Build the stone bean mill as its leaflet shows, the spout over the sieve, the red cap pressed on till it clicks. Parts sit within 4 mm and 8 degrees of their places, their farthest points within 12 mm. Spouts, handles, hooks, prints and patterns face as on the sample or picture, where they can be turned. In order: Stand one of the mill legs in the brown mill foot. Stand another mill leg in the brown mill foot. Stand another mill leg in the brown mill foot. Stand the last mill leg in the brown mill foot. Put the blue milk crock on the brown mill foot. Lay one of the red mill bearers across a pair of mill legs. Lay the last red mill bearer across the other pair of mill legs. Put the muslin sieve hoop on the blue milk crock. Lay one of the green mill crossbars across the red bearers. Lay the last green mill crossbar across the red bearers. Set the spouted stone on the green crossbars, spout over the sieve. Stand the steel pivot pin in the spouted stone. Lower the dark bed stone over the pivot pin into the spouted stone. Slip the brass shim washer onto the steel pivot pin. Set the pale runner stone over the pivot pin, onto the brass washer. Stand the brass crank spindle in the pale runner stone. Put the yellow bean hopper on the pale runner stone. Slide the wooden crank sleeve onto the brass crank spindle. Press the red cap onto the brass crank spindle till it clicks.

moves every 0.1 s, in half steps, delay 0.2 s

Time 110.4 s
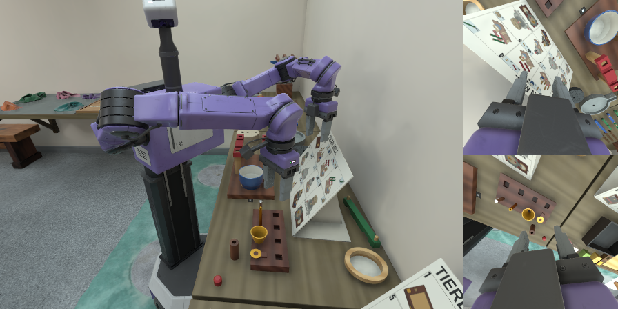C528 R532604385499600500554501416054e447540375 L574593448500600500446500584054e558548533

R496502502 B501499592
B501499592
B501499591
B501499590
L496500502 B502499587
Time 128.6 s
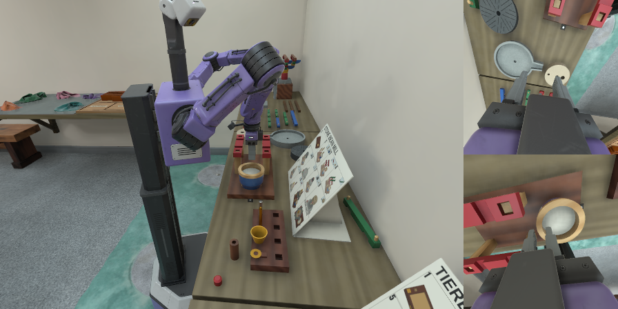C528 R521631483501600500489500401022e519527416 L548593571500600500400500507054e471548609

R583464384500490508500e477552372
R587474379499490507500e477558385
R588478375499490507500e475558399
R585482372498488509500e473556414
R582484369498488509500e473556425
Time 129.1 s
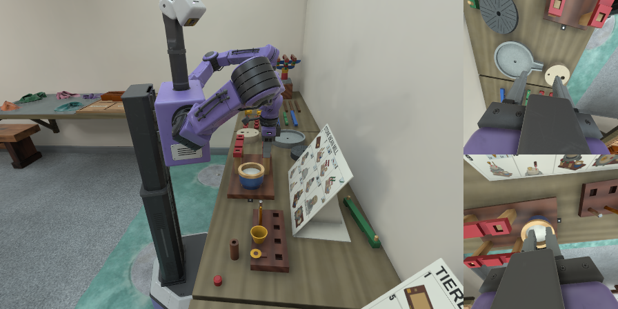C528 R535621464496600501495501400022e512532391 L548593571500600500400500507054e471548609

R576488364497488506500e471558431
R569492360497488506500e471556439
R561498354497488503500e468558442
R551502350497488503500e467558449
R543508347496486502500e463560451
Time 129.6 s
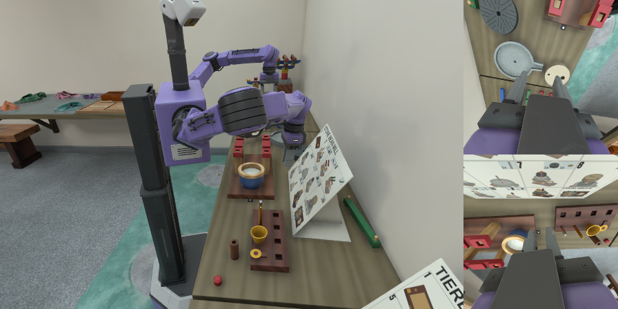C528 R550618440492600501503502400022e504544373 L548593571500600500400500507054e471548609

R532512344496486502500e461566454
R527516341496486502500e462572458
R522518340497486500500
R519520340497488500500
R521522342499488499500
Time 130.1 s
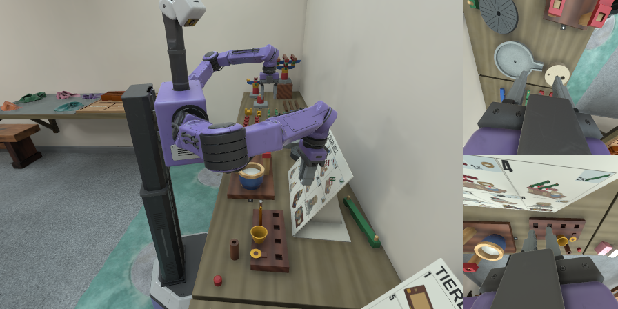C528 R559619412490600500512501401022e495558362 L548593571500600500400500507054e471548609

R531528348498486496500
R546536356499486489500
R567548377502486480500
R591562404504490469500
R606570439506492460500
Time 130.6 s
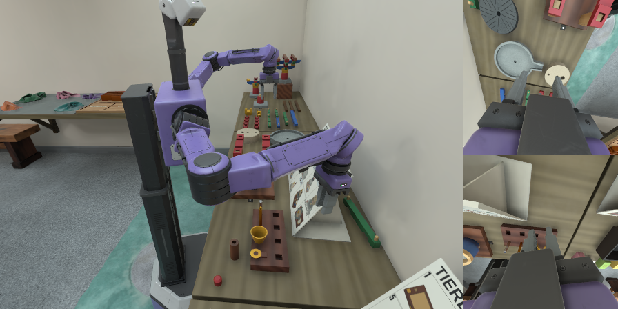C528 R566624384493600501521502402022e487573356 L548593571500600500400500507054e471548609

R616572469509494451500
R611566492510494447500
R601558507510496444500
R587552514511498443500
R576544517512498444500
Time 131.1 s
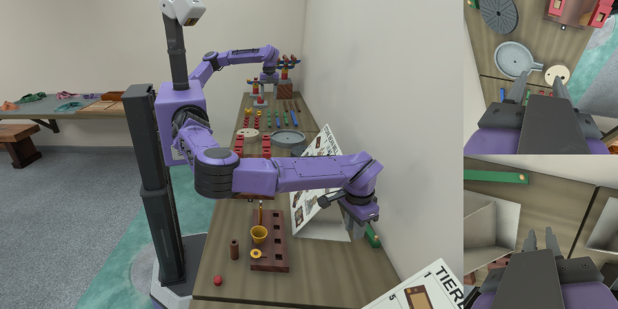C528 R586636375519598507526502404022e490571358 L548593571500600500400500507054e471548609

R565538518515500444500
R556532518515500444500
R546528520514500445500
R539524519514500448500
R529520518510500456500
